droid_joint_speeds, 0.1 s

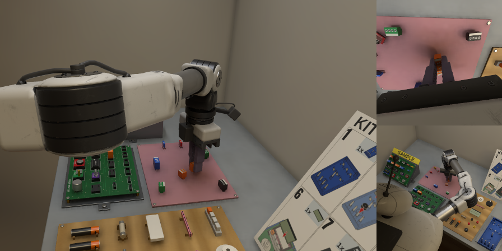R joints 39 100 -98 85 -79 83 40, 819 32 888, 1 0 -100, 9 -100 0, 12. Torso joints 607. Camera 496 -552 1293, 41 81 -41, 91 -42 7

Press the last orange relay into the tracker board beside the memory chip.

[0.21, 0.11, 0.28, 0.71, 0.07, 0.14, -0.83, 1.00, -0.005]
